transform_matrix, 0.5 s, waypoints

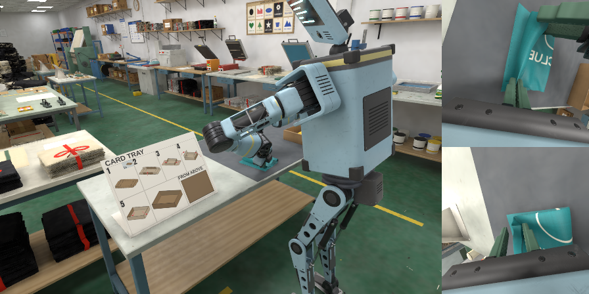R 430 116 842, 4 52 -85, 11 -85 -52, 30. L 301 128 830, 35 -46 -82, 11 -85 52, 3. Base. Camera -525 1073 1474, 71 -58 -40, -64 -76 -5
right matrix: 0.994 0.106 0.040 0.430 0.069 -0.850 0.523 0.116 0.089 -0.517 -0.852 0.842; gripper: 0.030
left matrix: 0.931 0.108 0.349 0.301 0.269 -0.848 -0.456 0.128 0.246 0.518 -0.819 0.830; gripper: 0.003
base: 0.000 0.000 0.000

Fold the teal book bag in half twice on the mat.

right matrix: 0.994 0.104 0.045 0.429 0.065 -0.851 0.522 0.104 0.092 -0.516 -0.852 0.860; gripper: 0.014
left matrix: 0.933 0.107 0.344 0.300 0.266 -0.849 -0.457 0.128 0.243 0.518 -0.820 0.829; gripper: 0.000
base: 0.000 -0.001 0.000
